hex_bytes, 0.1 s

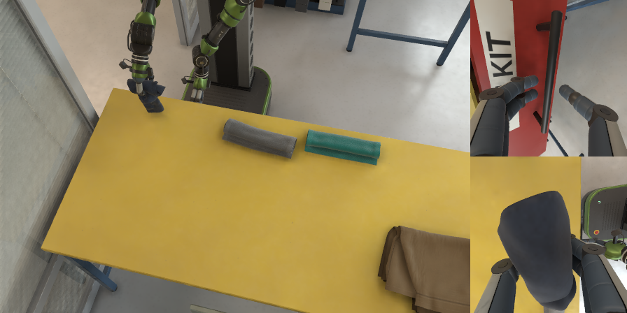R -388 1392 1041, -3 100 -8, 27 8 96, 2, tips 0 -9 144, 12 10 146, -12 11 146. L -224 1639 1121, -19 57 -80, 13 82 56, 30, tips 0 24 146, 12 -23 146, -12 -23 147. Base. Camera 2328, -3 88 47, 100 3 0

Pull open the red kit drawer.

800800800800800800FFB8008008008008008008008008007FB7F9820800800800C26800800800800800800800800800800800800
